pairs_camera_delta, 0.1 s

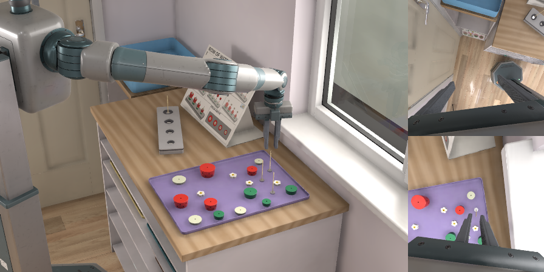R 242 32 2172, 1 86 51, 100 -5 8, 24. L -735 -513 2504, 1 87 50, 73 33 -60, 128. Base. Camera 1238, -1 -86 -50

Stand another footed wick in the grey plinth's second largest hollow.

R: position x=+0 y=+3 z=+1 rotation rx=+0.0 ry=+0.1 rz=-0.1 | L: position x=+0 y=+0 z=+0 rotation rx=+0.0 ry=+0.0 rz=+0.0 | base forward=+0 left=+0 turn_left=+0.0
